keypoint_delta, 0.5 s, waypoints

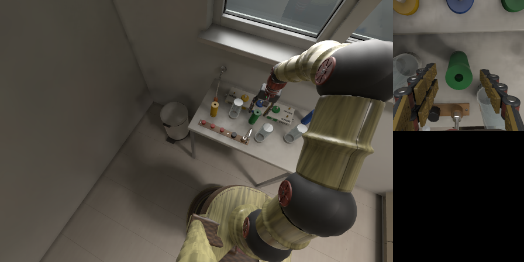R 344 768 489, 0 100 0, 91 0 -41, 66. Base. Camera 1612, 0 90 43, 100 0 0

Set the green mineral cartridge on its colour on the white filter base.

R500540500 B500500500
